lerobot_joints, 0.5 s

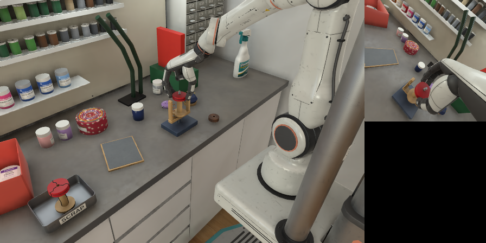R joints 10 -2 126 32 35 -73, 556 9 159, 0 1 -100, 92 39 0, 49, tips 21 30 176, 34 100 178, 9 100 178, -14 61 79, -31 60 72. Torso joints 473. Base. Camera -167 607 687, 62 -53 -58, -64 -76 0
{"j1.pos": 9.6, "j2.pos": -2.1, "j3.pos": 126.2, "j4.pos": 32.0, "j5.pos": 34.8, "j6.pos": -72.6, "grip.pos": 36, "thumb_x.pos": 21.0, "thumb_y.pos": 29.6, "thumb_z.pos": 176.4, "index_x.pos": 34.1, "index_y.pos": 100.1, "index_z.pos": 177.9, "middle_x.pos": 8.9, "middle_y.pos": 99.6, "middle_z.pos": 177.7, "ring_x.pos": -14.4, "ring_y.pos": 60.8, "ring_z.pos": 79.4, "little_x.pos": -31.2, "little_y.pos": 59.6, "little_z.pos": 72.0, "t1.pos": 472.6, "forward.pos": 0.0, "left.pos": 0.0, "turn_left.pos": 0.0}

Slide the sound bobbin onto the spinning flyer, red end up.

{"j1.pos": 9.7, "j2.pos": -2.1, "j3.pos": 126.4, "j4.pos": 32.0, "j5.pos": 34.7, "j6.pos": -72.7, "grip.pos": 42, "thumb_x.pos": 20.9, "thumb_y.pos": 24.3, "thumb_z.pos": 176.5, "index_x.pos": 34.2, "index_y.pos": 106.2, "index_z.pos": 178.0, "middle_x.pos": 9.0, "middle_y.pos": 105.8, "middle_z.pos": 177.8, "ring_x.pos": -14.5, "ring_y.pos": 60.5, "ring_z.pos": 80.1, "little_x.pos": -30.9, "little_y.pos": 59.1, "little_z.pos": 73.0, "t1.pos": 472.4, "forward.pos": 0.1, "left.pos": 0.0, "turn_left.pos": 0.0}
